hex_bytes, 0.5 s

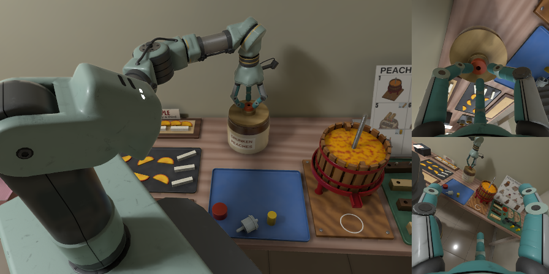R 303 392 103, -12 33 94, 99 11 9, 142, tips 0 -82 147, 71 41 147, -71 41 147. L 95 643 817, 1 100 0, 80 -1 -60, 30, tips 0 23 144, 19 -12 145, -19 -12 145. Base. Camera 1606, -5 70 72, 100 7 0

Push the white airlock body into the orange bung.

7FF8007FD8008008000008008008008008008008008008003D4AC68C48E15F79BAB9C80084181883D7EF8177C27E481F800800800
